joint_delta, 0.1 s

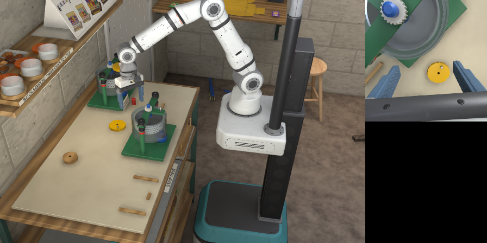R joints -25 24 98 4 59 -113, 532 233 185, -4 5 -100, 70 72 1, 85. Torso joints 530. Base. Camera 84 1625 1166, 13 -79 -60, -99 -17 1

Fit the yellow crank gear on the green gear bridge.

R529569468481459389500 B500500500
